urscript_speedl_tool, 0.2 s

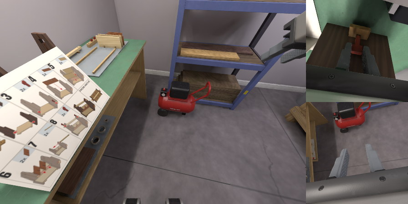R 312 138 272, 11 79 61, 98 0 -17, 36. L -569 365 316, 8 91 41, -98 -1 21, 23. Base. Head 0 49. Camera 457, 0 75 66, 100 0 0

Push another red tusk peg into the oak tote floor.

speedl(in_tool([0.000, 0.000, 0.000, 0.00, 0.00, 0.00]), a=5) # right
rq_move(172) # right
speedl(in_tool([-0.014, 0.006, 0.029, 0.04, -0.01, -0.02]), a=5) # left
rq_move(255) # left
set_base([0.000, 0.000, 0.00])
set_head([0.00, 0.00])
